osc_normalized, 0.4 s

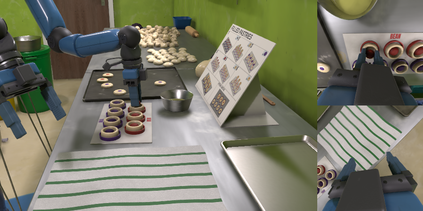R 395 -479 171, 50 -27 -82, -48 -88 0, 94. L 538 -17 44, 7 -1 -100, -12 -99 0, 27. Base. Camera 681 -1099 456, -5 93 -37, 100 5 -1

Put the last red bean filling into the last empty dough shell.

[0.000, 0.000, 0.000, 0.000, 0.000, 0.000, -1.00, 0.002, -0.001, -0.011, 0.000, 0.000, 0.000, -0.37, 0.000, 0.000, 0.000]
